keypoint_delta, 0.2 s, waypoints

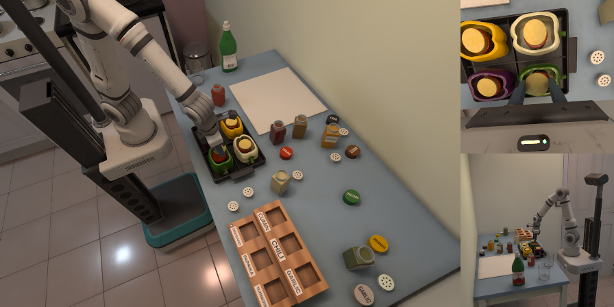R -89 685 494, 15 99 6, 38 0 -93, 46. Base. Camera 787, -6 83 56, 100 7 0

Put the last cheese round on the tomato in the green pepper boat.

R497501494501501495498501503
